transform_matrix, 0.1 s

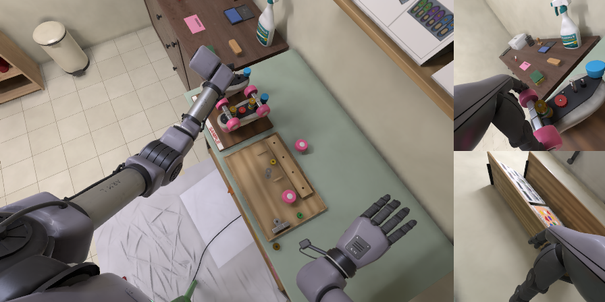R 445 -255 299, 75 -49 -44, 57 16 80, 96, tips 15 -12 123, 26 105 124, 5 106 125, -16 106 122, -40 102 103. L 653 404 169, 1 0 -100, -70 -71 -1, 96, tips 15 19 120, 27 -114 121, 5 -113 123, -16 -102 122, -39 -99 105. Base. Head 33 69. Camera 207 31 869, 30 20 -93, 54 -84 0
right matrix: 0.322 0.575 0.752 0.445 0.858 0.159 -0.488 -0.255 -0.400 0.803 -0.442 0.299; gripper: 0.096; thumb: 0.015 -0.012 0.123; index: 0.026 0.105 0.124; middle: 0.005 0.106 0.125; ring: -0.016 0.106 0.122; little: -0.040 0.102 0.103
left matrix: 0.711 -0.703 0.010 0.653 -0.703 -0.711 -0.002 0.404 0.009 -0.005 -1.000 0.169; gripper: 0.096; thumb: 0.015 0.019 0.120; index: 0.027 -0.114 0.121; middle: 0.005 -0.113 0.123; ring: -0.016 -0.102 0.122; little: -0.039 -0.099 0.105
base: 0.000 0.000 0.000
head: 0.575 1.201

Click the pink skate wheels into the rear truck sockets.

right matrix: 0.321 0.575 0.752 0.444 0.858 0.159 -0.488 -0.255 -0.401 0.802 -0.443 0.299
left matrix: 0.765 -0.644 0.003 0.649 -0.644 -0.765 0.001 0.401 0.002 -0.002 -1.000 0.166; thumb: 0.017 -0.001 0.124; index: 0.024 -0.086 0.129; middle: 0.004 -0.100 0.125; ring: -0.016 -0.101 0.122
head: 0.572 1.200
